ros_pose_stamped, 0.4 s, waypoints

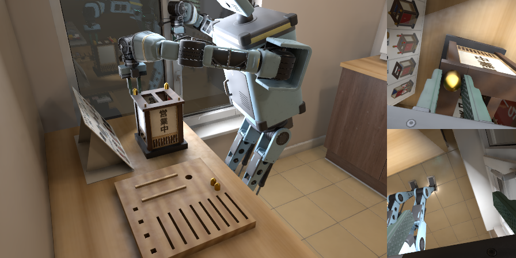R 259 -399 346, 0 0 -100, 0 -100 0, 110. L 550 -74 258, 0 0 -100, -99 -14 0, 28. Base. Camera 673 1187 757, -26 -83 -49, -95 31 -1
right_pose: {position: {x: 0.2586, y: -0.3993, z: 0.3463}, orientation: {x: -1.000, y: 0.000, z: 0.000, w: 0.001}}
right_gripper: {position: 0.1100}
left_pose: {position: {x: 0.5499, y: -0.0741, z: 0.2581}, orientation: {x: -0.756, y: 0.655, z: 0.000, w: 0.000}}
left_gripper: {position: 0.0280}
base: {forward: 0.0000, left: 0.0000, turn_left: 0.000}

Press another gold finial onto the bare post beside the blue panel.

right_pose: {position: {x: 0.2585, y: -0.3993, z: 0.3462}, orientation: {x: -1.000, y: 0.000, z: 0.001, w: 0.001}}
left_pose: {position: {x: 0.5487, y: -0.0742, z: 0.2731}, orientation: {x: -0.756, y: 0.655, z: 0.001, w: 0.001}}
left_gripper: {position: 0.0421}
base: {forward: 0.0000, left: -0.0001, turn_left: 0.000}
